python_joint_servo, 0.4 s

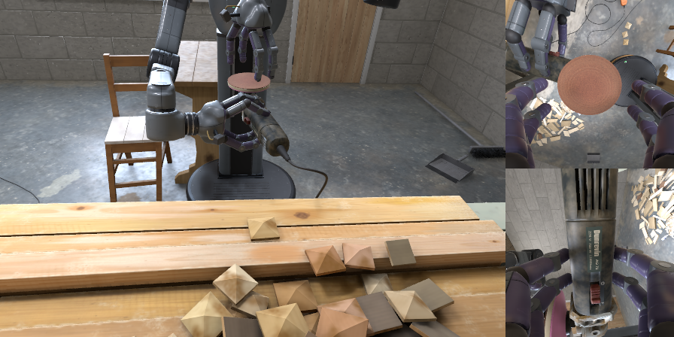R joints 31 13 -13 75 104 -97 104, 639 3 970, -26 96 -10, 1 -10 -99, 58, tips 22 -37 175, 22 41 175, -22 42 175, -22 -37 175. L joints 90 30 -81 97 -88 99 -84, 518 -20 1087, 0 -1 -100, -88 -48 0, 127, tips 22 73 176, 22 -73 176, -22 -73 176, -22 73 176. Torso joints 667. Camera 1504 -103 1420, -82 9 -57, 8 100 4
right.servo_j([0.541, 0.226, -0.227, 1.313, 1.809, -1.696, 1.808])
right.gripper.move(0.058)
right.move_thumb(0.022, -0.037, 0.175)
right.move_index(0.022, 0.041, 0.175)
right.move_middle(-0.022, 0.042, 0.175)
right.move_ring(-0.022, -0.037, 0.175)
left.servo_j([1.575, 0.520, -1.407, 1.701, -1.543, 1.730, -1.462])
left.gripper.move(0.127)
left.move_thumb(0.022, 0.073, 0.176)
left.move_index(0.022, -0.073, 0.176)
left.move_middle(-0.022, -0.073, 0.176)
left.move_ring(-0.022, 0.073, 0.176)
torso.move(0.667)

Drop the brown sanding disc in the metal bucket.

right.servo_j([0.540, 0.228, -0.226, 1.320, 1.815, -1.695, 1.819])
right.gripper.move(0.043)
right.move_thumb(0.022, -0.014, 0.167)
right.move_index(0.022, 0.001, 0.162)
right.move_middle(-0.022, 0.001, 0.162)
right.move_ring(-0.022, -0.001, 0.162)
left.servo_j([1.561, 0.514, -1.423, 1.699, -1.560, 1.719, -1.460])
left.move_index(0.022, -0.074, 0.176)
left.move_middle(-0.022, -0.074, 0.176)
left.move_ring(-0.022, 0.074, 0.176)
